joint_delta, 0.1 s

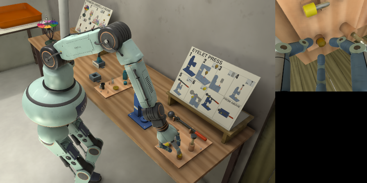R joints 20 51 95 82 14 -103, 588 -174 788, 46 4 -89, 89 7 46, 38, tips 0 -27 147, 23 14 147, -23 14 147. Torso joints 288. Camera 536 -975 1689, -13 80 -59, 98 17 1

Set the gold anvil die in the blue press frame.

R501510488492501509500t500500500i500500499m500500499
